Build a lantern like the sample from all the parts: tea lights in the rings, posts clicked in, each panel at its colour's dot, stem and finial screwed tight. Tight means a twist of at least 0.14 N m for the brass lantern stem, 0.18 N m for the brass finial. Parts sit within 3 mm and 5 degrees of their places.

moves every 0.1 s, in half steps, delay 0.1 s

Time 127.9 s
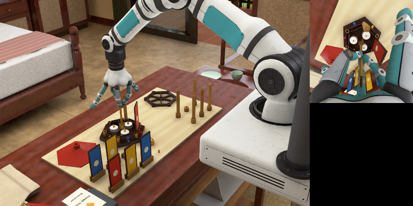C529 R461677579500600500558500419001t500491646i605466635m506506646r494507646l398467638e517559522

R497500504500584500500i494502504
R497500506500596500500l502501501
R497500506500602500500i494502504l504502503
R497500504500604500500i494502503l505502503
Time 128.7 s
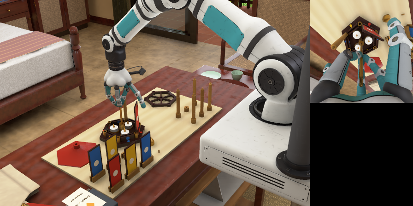C529 R461677579500600500425500434002t500491646i592470643m506506647r494507646l405469643e517559522

R497500504500604500500
R497500504500604500500t500522484m484483483l503501501
R497500504500604500500l503501501
R497500504500604500500
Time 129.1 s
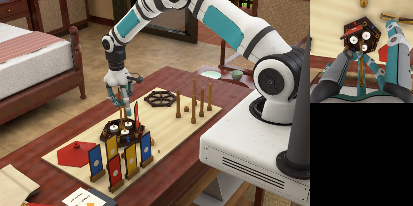C529 R461677579500600500400500497002t500491646i589471645m506506647r495507646l408471644e517559522

R497500506498604502500
R497500506498604502500
R497500504500602500500
R497500504500602498500
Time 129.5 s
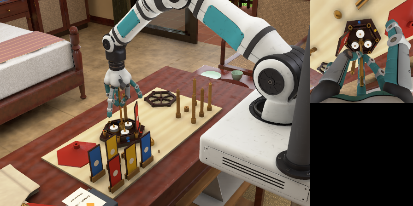C529 R461677579499600500428499569002t500491646i589471645m506506646r495507646l411471645e517559522

R497500504500604500500
R497500504500604500500
R497500504500604500500
R497500504500604500500
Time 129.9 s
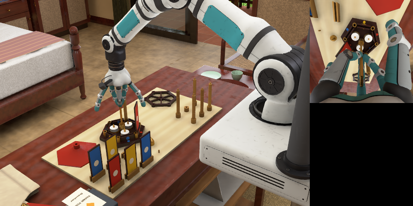C529 R461677579500600501498499600002t500491646i589471645m506506646r495507646l411471645e517559522

R497498504500604500500
R497500504500604500500
R497500504500604502500
R497498504500604502500
